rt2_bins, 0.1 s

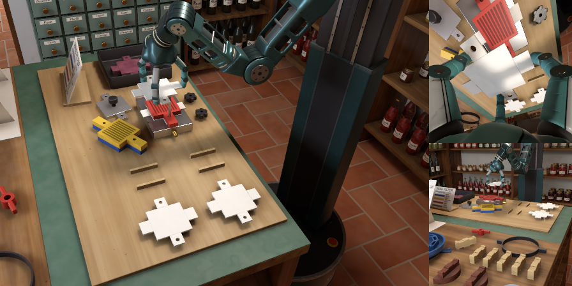R 459 -254 179, 0 0 -100, -18 98 0, 110, tips 0 -65 153, 57 33 152, -52 30 153. Base. Camera 1082 557 856, -55 -52 -65, -72 69 6

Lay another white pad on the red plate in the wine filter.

0 116 117 127 128 127 129 90 128 128 128 128 128 128 128 128 128 128 128 128
